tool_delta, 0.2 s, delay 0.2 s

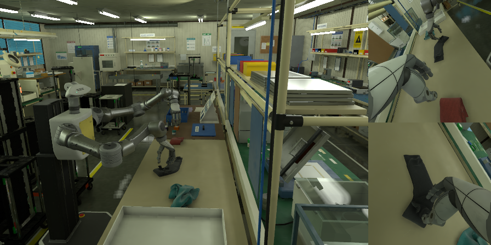R -134 685 1569, -27 95 -16, 83 31 46, 46, tips 14 20 134, 25 82 136, 6 82 135, -11 82 131. L -80 569 2036, 0 100 -1, -27 1 96, 43, tips 14 -21 134, 25 -81 136, 7 -81 135, -11 -81 132. Base. Camera 1560, 0 27 96, 100 1 0

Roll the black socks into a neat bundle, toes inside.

R500475509465501500501t500500501i500500500m500500500r500500500 L500500500500500500501t500500500i500500500m500499500r500500500 B500500500
